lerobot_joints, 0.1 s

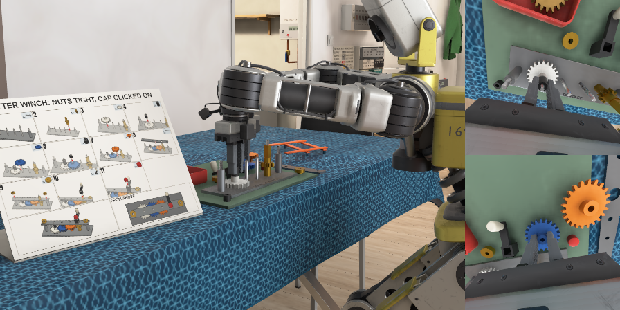R joints 96 24 -95 81 -84 88 -111, 505 -98 45, 0 0 -100, -22 -98 0, 19. L joints 100 29 -96 98 98 -88 55, 444 93 61, 0 1 -100, -22 -98 -1, 17. Torso joints 240. Base. Camera -129 1415 367, 40 -90 -19, -92 -40 0
{"right_j1.pos": 95.7, "right_j2.pos": 24.2, "right_j3.pos": -94.8, "right_j4.pos": 80.5, "right_j5.pos": -84.3, "right_j6.pos": 88.5, "right_j7.pos": -111.2, "right_grip.pos": 17, "left_j1.pos": 100.1, "left_j2.pos": 29.3, "left_j3.pos": -96.3, "left_j4.pos": 97.6, "left_j5.pos": 98.2, "left_j6.pos": -87.8, "left_j7.pos": 55.1, "left_grip.pos": 15, "t1.pos": 240.3, "forward.pos": 0.0, "left.pos": 0.0, "turn_left.pos": 0.0}

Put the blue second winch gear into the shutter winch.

{"right_j1.pos": 96.3, "right_j2.pos": 24.2, "right_j3.pos": -94.5, "right_j4.pos": 80.5, "right_j5.pos": -83.9, "right_j6.pos": 89.1, "right_j7.pos": -111.2, "right_grip.pos": 0, "left_j1.pos": 100.1, "left_j2.pos": 29.3, "left_j3.pos": -96.3, "left_j4.pos": 97.6, "left_j5.pos": 98.2, "left_j6.pos": -87.8, "left_j7.pos": 55.1, "left_grip.pos": 29, "t1.pos": 240.3, "forward.pos": 0.0, "left.pos": 0.0, "turn_left.pos": 0.0}
